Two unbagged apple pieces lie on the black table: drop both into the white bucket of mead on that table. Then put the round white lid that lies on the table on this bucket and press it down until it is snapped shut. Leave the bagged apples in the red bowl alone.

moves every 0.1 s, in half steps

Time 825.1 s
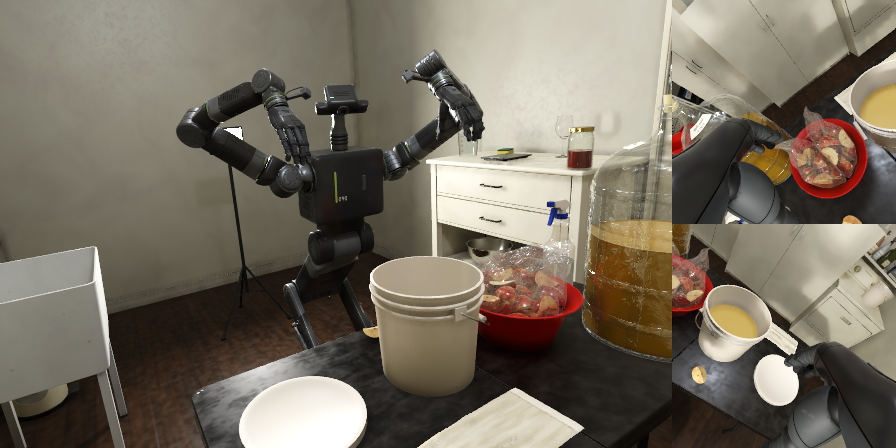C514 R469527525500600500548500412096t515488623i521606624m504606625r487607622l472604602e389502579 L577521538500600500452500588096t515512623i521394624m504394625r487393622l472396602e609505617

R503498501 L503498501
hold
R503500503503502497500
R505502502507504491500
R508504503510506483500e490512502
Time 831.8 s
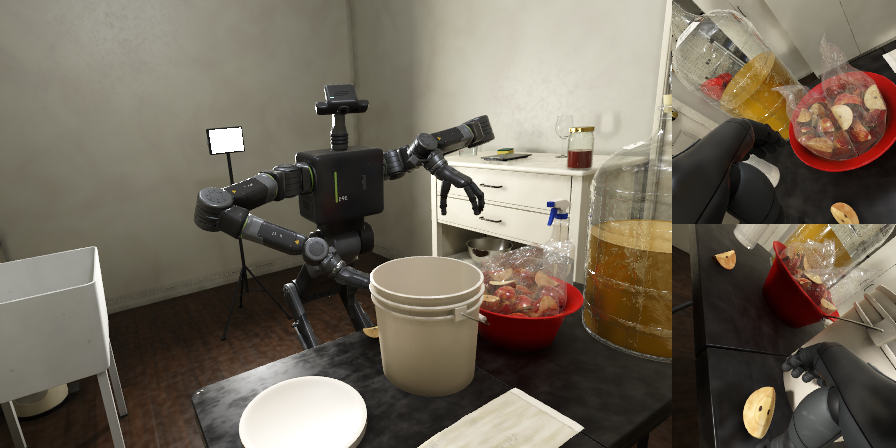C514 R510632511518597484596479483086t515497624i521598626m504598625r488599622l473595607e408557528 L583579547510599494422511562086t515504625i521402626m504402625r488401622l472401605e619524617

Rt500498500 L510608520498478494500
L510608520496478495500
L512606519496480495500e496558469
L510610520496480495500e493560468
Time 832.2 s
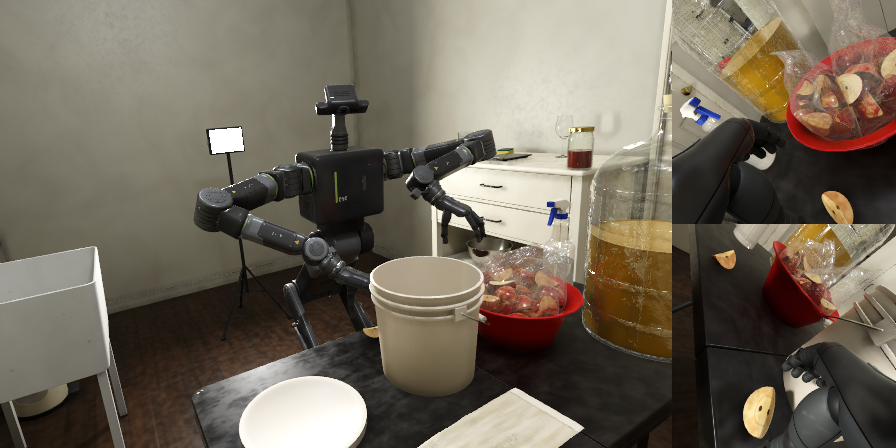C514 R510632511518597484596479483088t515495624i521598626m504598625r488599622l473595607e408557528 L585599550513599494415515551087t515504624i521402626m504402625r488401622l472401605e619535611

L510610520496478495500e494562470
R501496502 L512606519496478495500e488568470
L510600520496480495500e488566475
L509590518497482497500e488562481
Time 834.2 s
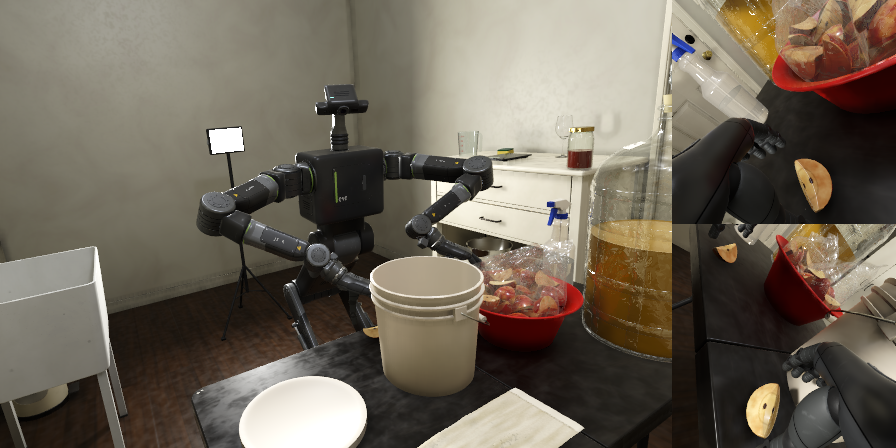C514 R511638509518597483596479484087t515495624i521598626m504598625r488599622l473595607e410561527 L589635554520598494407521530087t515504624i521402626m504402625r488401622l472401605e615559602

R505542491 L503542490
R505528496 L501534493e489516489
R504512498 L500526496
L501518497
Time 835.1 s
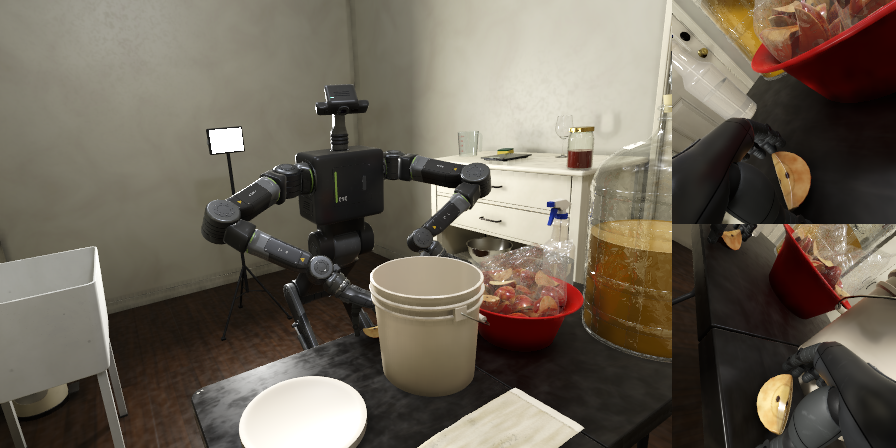C514 R512645507518597483596479484087t515496624i521598626m504598625r488599622l473595607e412565527 L589645551520598493407521530086t515504624i521402626m504402625r488401622l472401605e612564600

Rt500512500i500489500m500488500r500488500l499487501 Lt500489500i500511500m500512500r500512500l501508503
Rt500511500i500489500m500488500r500488500l500491499 Lt500489500i500511500m500512500r500512500l501509503
Rt500511500i500489500m500488500r500488500l500491499 Lt500489500i500511500m500512500r500512500l500510501
Rt500510500i500489500m500488500r500488500l500495500 Lt500490500i500511500m500512500r500512500l500513501
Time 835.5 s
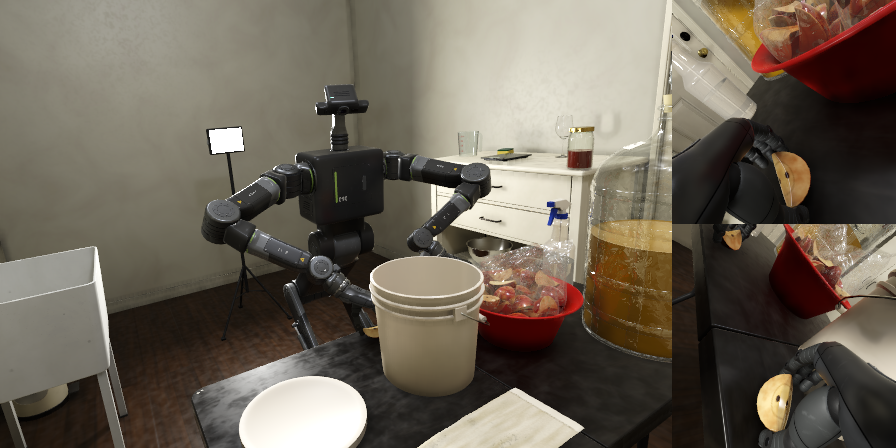C514 R512645507518597483596479483057t515510625i521583626m504582625r488582622l473577609e412565527 L589645551520598493407521530058t515490625i521417626m504417626r488419622l473413609e612564600

Rt500501500i500501500m500501500r500496500l500502500 Lt500501500i500499500m500500499r500504500l500507500
Rt500506500i500501500m500501500 Lt500495500i500500499m500499499
Rt500511499i500499499m500500499 Lt500490499i500502499m500500499
Rt500511499i500495499m500497499 Lt500488499i500505500m500503500
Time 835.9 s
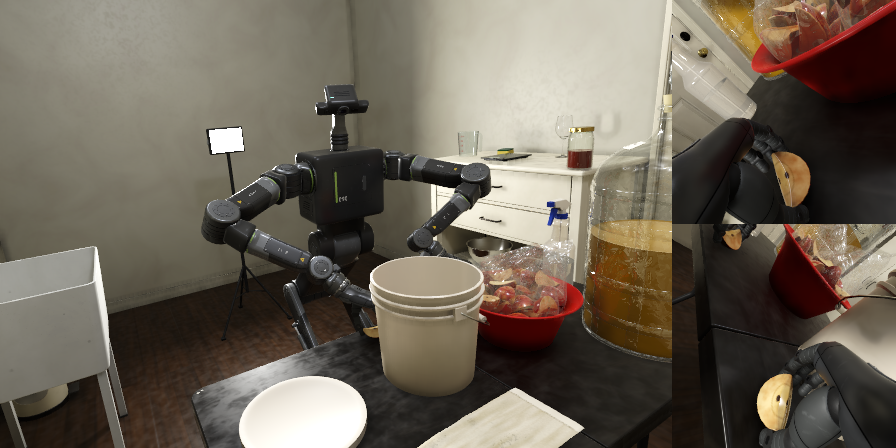C514 R512645507518597483596479483057t515511625i521583626m504583626r488578622l473579609e412565527 L589645551520598493407521530057t515489625i521418625m504417625r488423622l473420609e612564600

Rt500511499i500492500m500494499 Lt500490499
Rt500510499i500491500m500492499r500497500l500498500 Lt500490499i500509499m500507499r500502500l500503500
Lm500508499
Rt500511499 Li499508499
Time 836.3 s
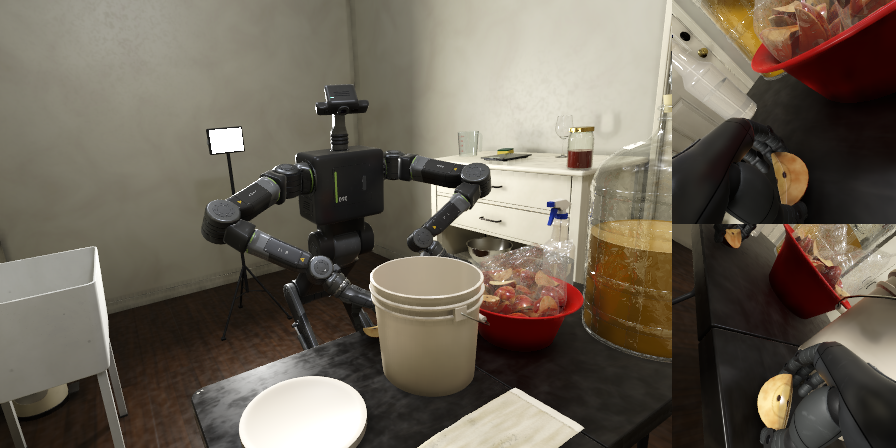C514 R512645507518597483596479483055t515512624i521582626m504581626r488576622l472578609e412565527 L589645551520598493407521530053t515487624i521419625m504418625r488424622l473422609e612564600

Lt501490499i499506500m500507499r500504500l500503500
R500494504 L501494502
R497476508 L499478509499504498500i500507500
R493452514501500502500 L496458517498512496500t500490499l500501500
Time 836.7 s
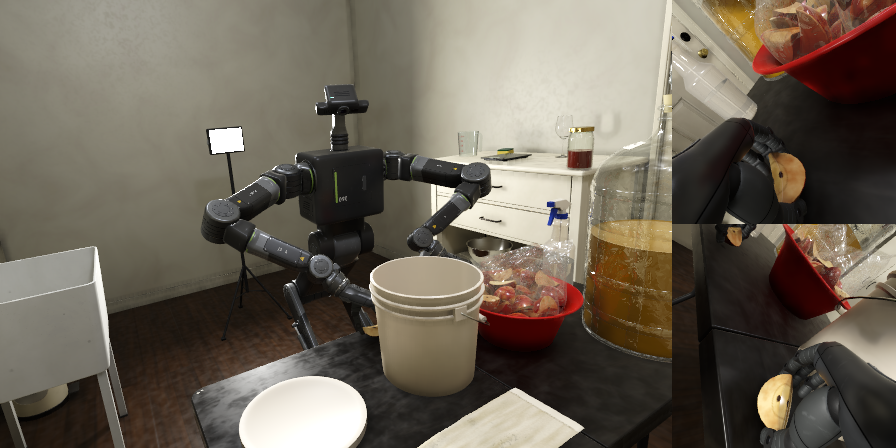C514 R512643508518597483596479484054t515512624i521581626m504581626r488575622l472577609e411565527 L589643552520598493407522530047t516484624i521422625m504421625r488428622l473425609e613563600

R490422523502502504500 L492430518497522497500e521450520
R492402533504502505500 L491410515497528497500e522434523
R498392538504502505500e483432507 L486398497494530496500e520428522
R502390538504502505500 L484400483496530495500e511430517
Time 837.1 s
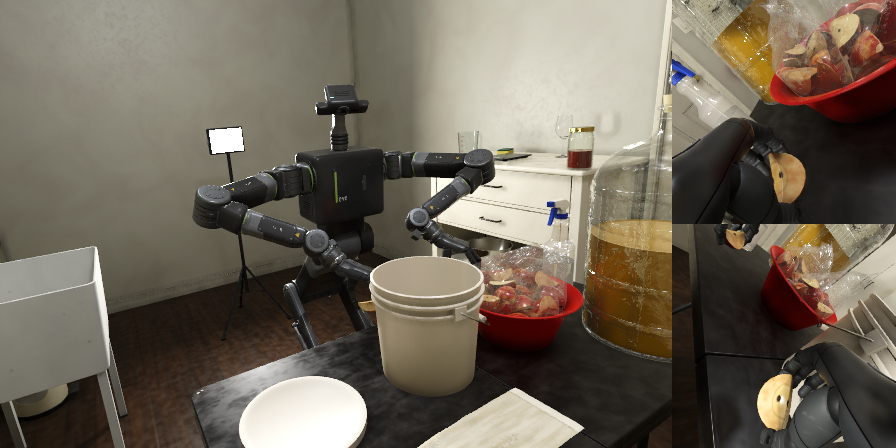C514 R510625513516597484597481482054t515512624i521581626m504581626r488575622l472577609e407553529 L587626553521597486415525546047t515484624i521423626m504421625r488428622l473426609e617551605

R506392536506502504500 L483402470496530495500e507432517
R508392536507502506500 L481402464496532495500e503436518
R509388533505502507500 L477404460493532494500e500438515
R512390530504502505500 L475412454494532496500e496444512
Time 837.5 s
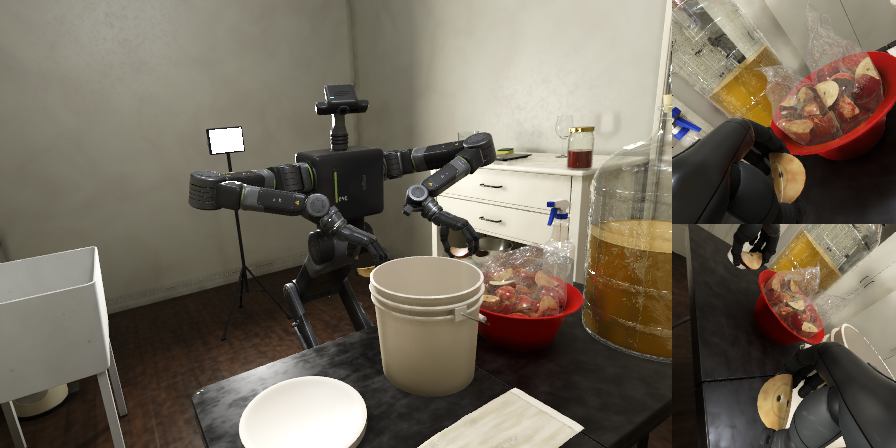C514 R511603520512598487597486480054t515512624i521581626m504581626r488575622l472577609e405542530 L583606546521595478428530563047t515484624i521423626m504421625r488428622l473426609e618537608

R520388511506504504500 L469416446496532495500
R528392489507504506500 L468420437494532496500
R537412459507502508500 L465432435494532496500
R544432432507502506500 L465436430494530496500e481464490
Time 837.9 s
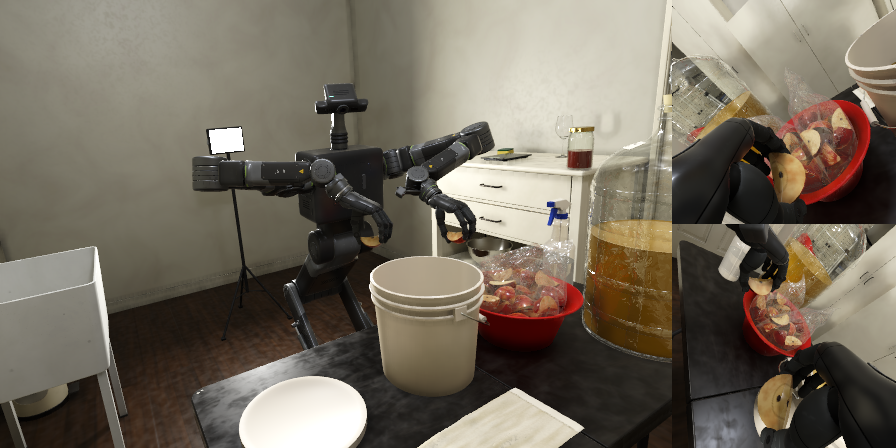C514 R516582518508599491597490477054t515512624i521581626m504581626r488575622l472577609e411532529 L576590533518594471445534576047t515484624i521423626m504421625r488428622l473426609e616529608

R546456412506504504500 L463438426494530496500
R546476401504504505500e565486474 L462438427494530496500
R545488399504502505500t501512499i499493499m501495499e571490473 L464440433494528496500
R545496399503502503500e574498474 L468448444496526495500
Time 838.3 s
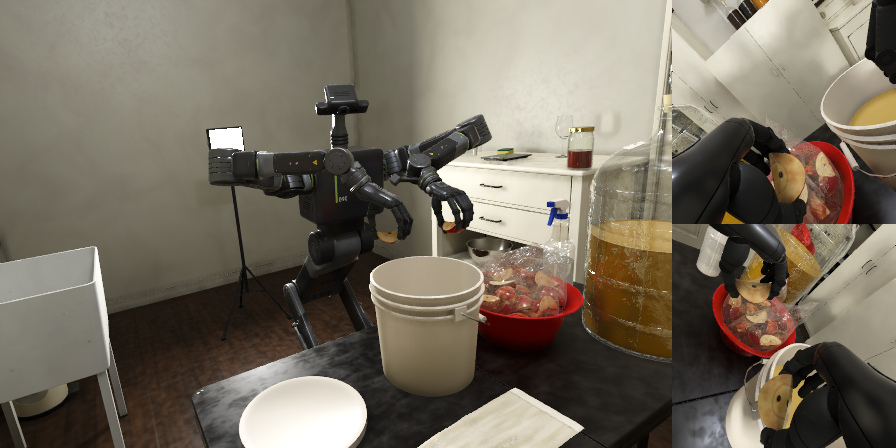C514 R526576499504600496597495475054t515512624i521581625m504581626r488575622l472577609e424528523 L568578517514592464464538585047t515484624i521423626m504421625r488428622l473426609e611523605

R543498400503502503500e577512473 L476462458497520497500
R543500398502504504500e583518475 L484474472497512499500
R543508400502504504500e590520478 L493484488496506500500
R541526405502504506500e596526480
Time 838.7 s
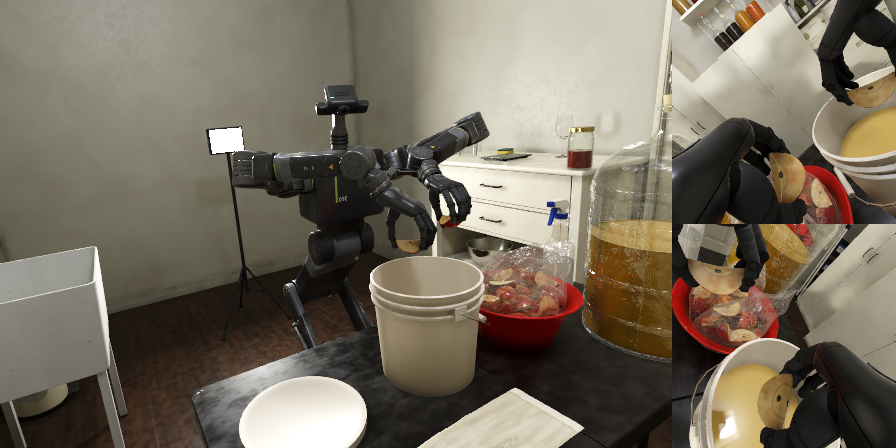C514 R534576480502600498596498473054t515512624i521581625m504581626r488575622l472577609e442531518 L565573510512592462473540588047t515484624i521423626m504421625r488428622l473426609e609521603

R530554431e573536488
R518586458
R505596481
R498594494
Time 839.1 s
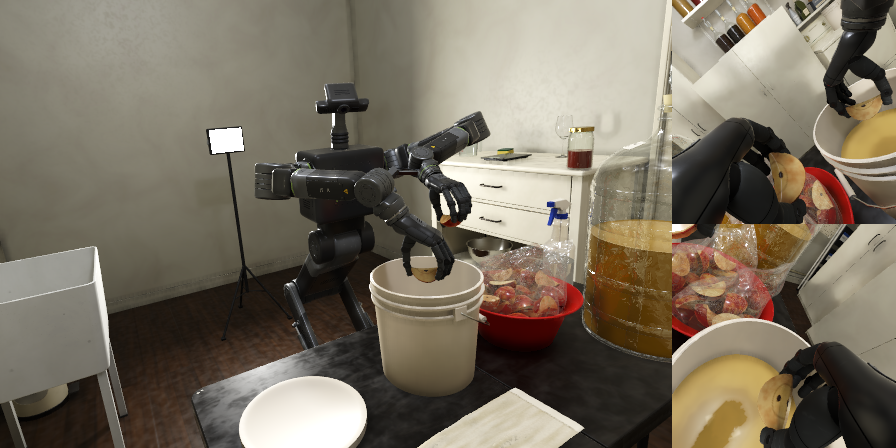C514 R540589467499600500596501472054t515512624i521581625m504581626r488575622l472577609e453540516 L565572510512591461473541587047t515484624i521423626m504421625r488428622l473426609e609520603

R496570502
R499548503
R501522502
hold
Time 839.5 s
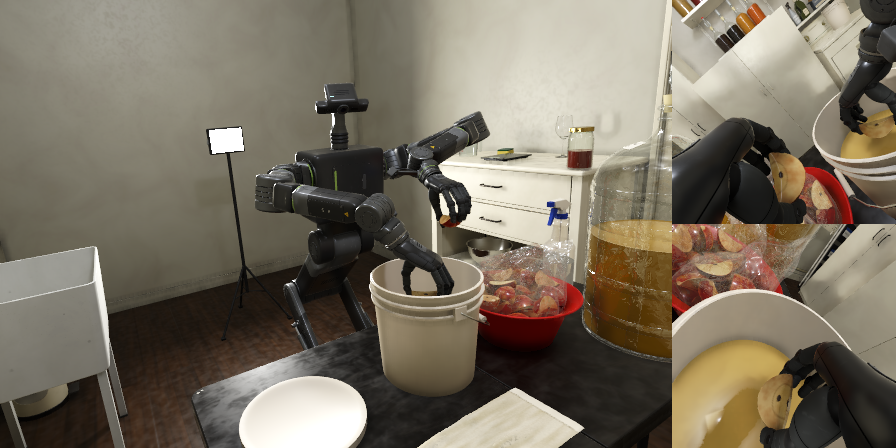C514 R539604467500600499596500472054t515512624i521581625m504581626r488575622l472577609e452546515 L565573510512591461473541587047t515484624i521423626m504421625r488428622l473426609e609520603

L501498502
Lt499490499m501506499
hold
hold
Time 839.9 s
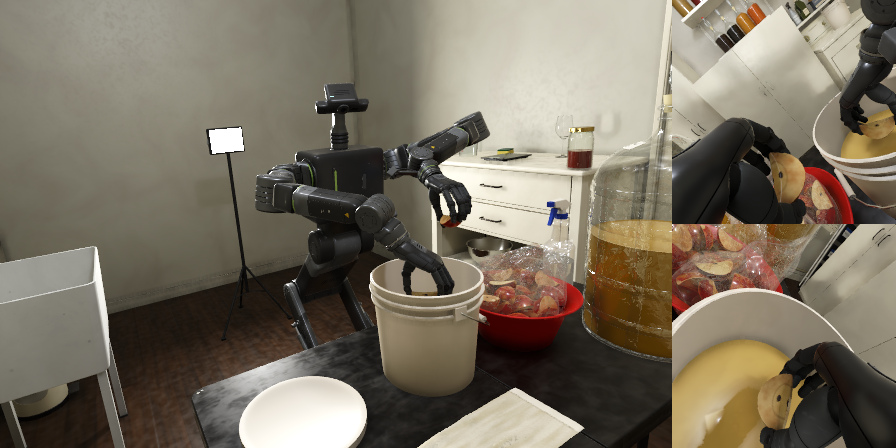C514 R539604466500600499596500472054t515512624i521581625m504581626r488575622l472577609e452546515 L565573510512591461473541587047t515484624i521423626m504421625r488428622l473426609e609520603

hold
R497496503 L500498504
hold
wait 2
Rt501509500i500495500m500496499
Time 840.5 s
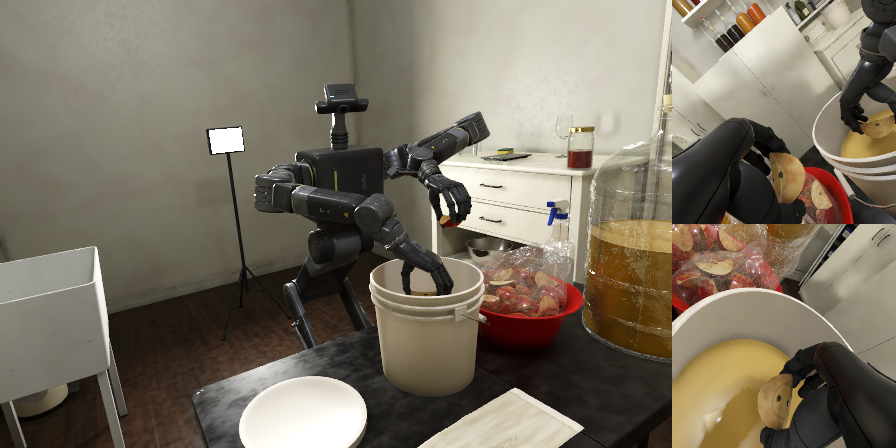C514 R539604467500600499596500472054t515512624i521581625m504581626r488575622l472577609e452546515 L565573510512591461473541587047t515484624i521423626m504421625r488428622l473426609e609521603

Rt500503500i500498500m500498500
Rt500499500i500501500m500501500r500501500l500501500
Rt500499500i500501500r500502500l500502500
Rt500499500i500502500m500502500r500503500l500503500
Rt500498500i500502500m500503500r500503500l500503500 Lt501490499i499506499
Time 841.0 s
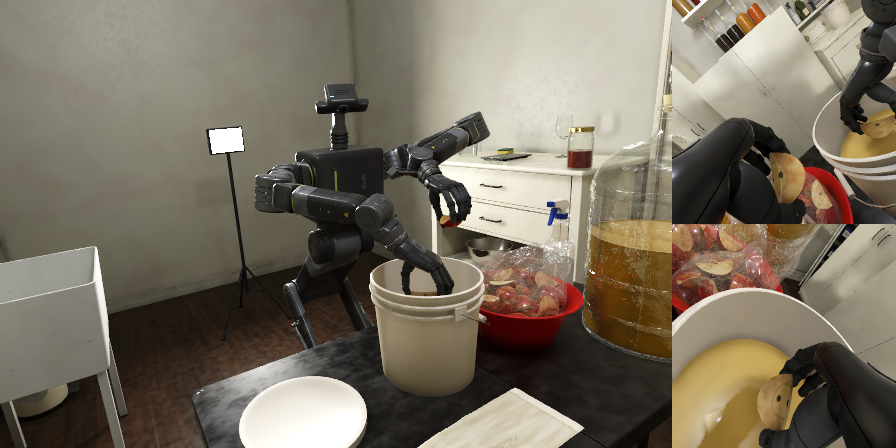C514 R539604467500600499596500472058t516510624i521583625m504583626r488576622l472579609e452546515 L565573510512591461473541587047t515484624i521423626m504421625r488428622l473426609e609521603

Rt500495500i500506500m500506500r500507500l500507500
Rt500490500i500510500m500510500r500517500l500516498
Rt500486500i500514500m500514500r500519500l500518496
Rt500484499i500512500m500516500r500518500l500515494
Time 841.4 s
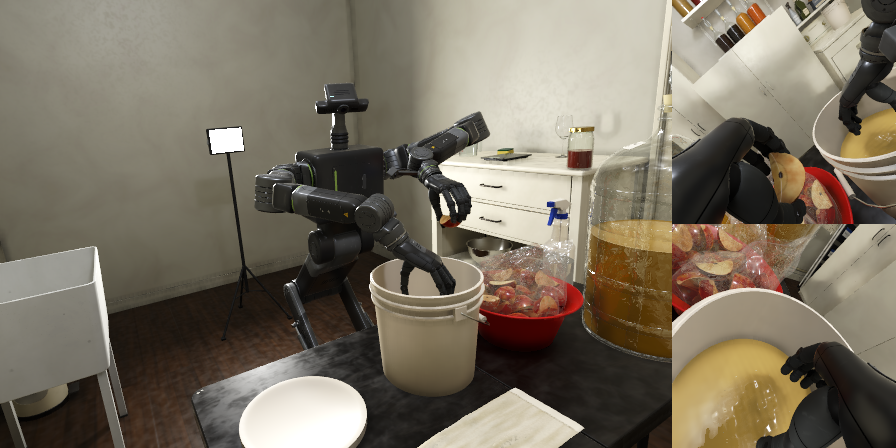C514 R539604467500600499596500472079t515500625i521594626m504594626r488593622l472595607e452546515 L565573510512591461473541587047t515484624i521423625m504421625r488428622l473426609e609521603

Rt500488498i500508499m500513499r500514499l500509495
Ri500506499
hold
L499498503
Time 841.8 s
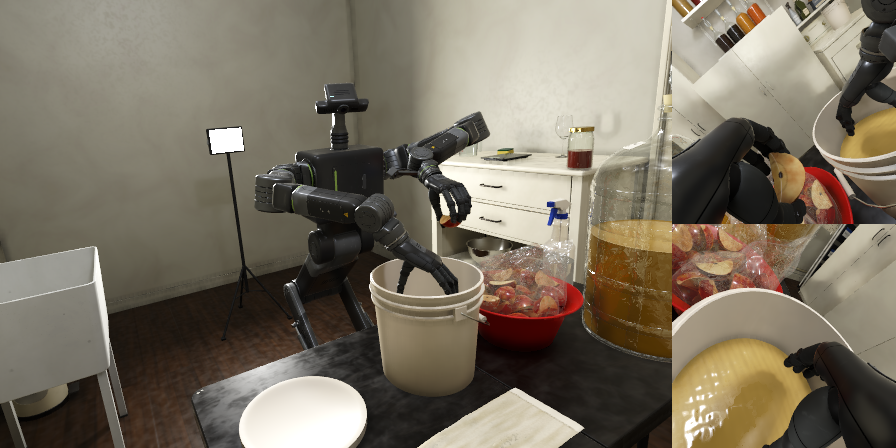C514 R539604467500600499596500472096t515488623i521605624m504606625r487606621l472604602e452546515 L565573510512591461473541587047t515484624i521423625m504421625r488428622l473426609e609521603

hold
hold
hold
hold
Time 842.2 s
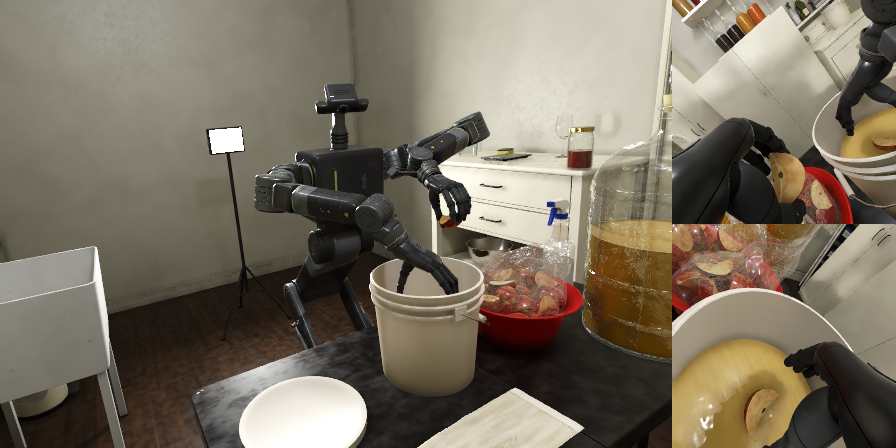C514 R539604467500600499596500472096t515488623i521605624m504606625r487606621l472604602e452546515 L565573510512591461473541587047t515484624i521423625m504421625r488428622l473426609e609521603

hold
hold
hold
hold
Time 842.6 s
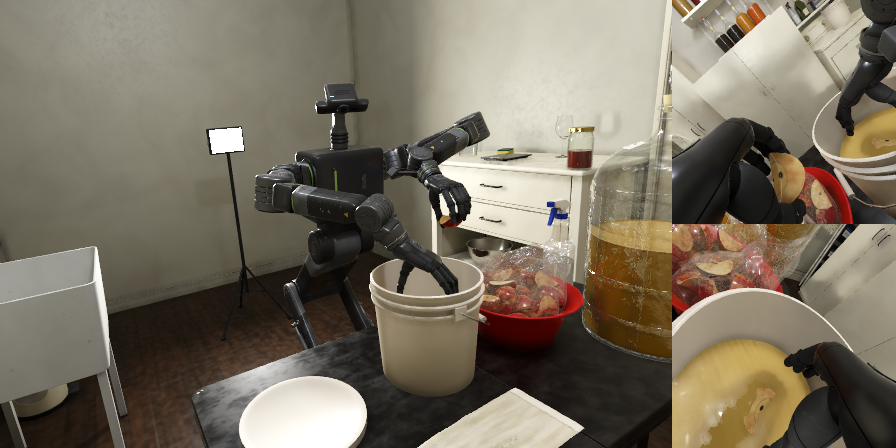C514 R539604467500600499596500472096t515488623i521605624m504606625r487606621l472604602e452546515 L565573510512591461473541587047t515484624i521423625m504421625r488428622l473426609e609521603

hold
hold
R502494504e506494498
R502474504e504486498
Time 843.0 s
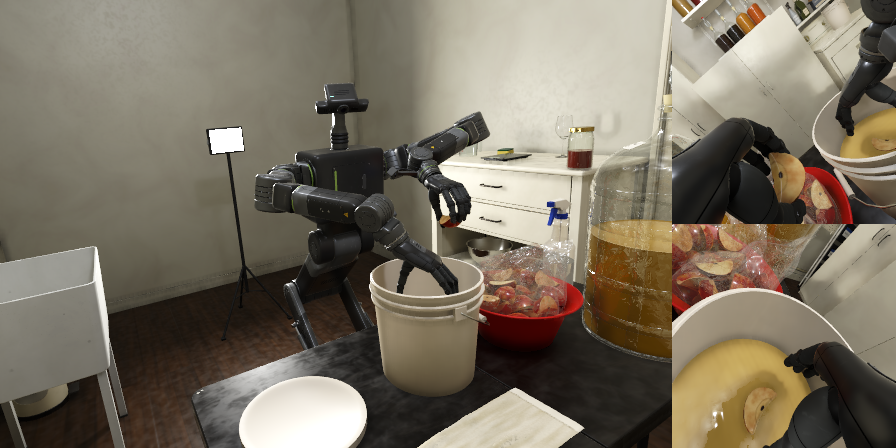C514 R539603467500600499596500472096t515488623i521605624m504606625r487606621l472604602e452546515 L564573510512591461473541587047t515484624i521423625m504421625r488428622l473426609e609521603

R500450504e500478500
R498416501e502462504 L501494502500500500500
R496398502e503452507
R483394494500504500500
